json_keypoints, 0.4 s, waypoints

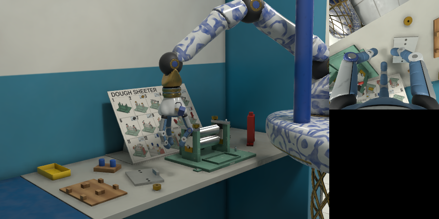R 19 549 122, -1 -1 -100, 40 92 -1, 35, tips 0 -25 146, 22 13 147, -23 13 147. Base. Camera -1122 774 407, 97 -17 -15, -18 -98 -3
{"arm": {"points": [19.6, 549.9, 241.9, 7.9, 523.7, 122.2, 29.9, 574.6, 121.7], "thumb": [0.0, -25.4, 146.3], "index": [22.3, 13.0, 146.5], "middle": [-22.7, 12.5, 146.6]}, "base": [0.0, 0.0, 0.000]}

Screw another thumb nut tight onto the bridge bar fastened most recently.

{"arm": {"points": [-51.7, 608.9, 191.9, -42.4, 581.5, 72.2, -61.3, 633.7, 71.6], "thumb": [0.0, -25.6, 146.4], "index": [22.0, 13.0, 146.1], "middle": [-23.1, 12.1, 146.5]}, "base": [0.3, -0.6, 0.000]}
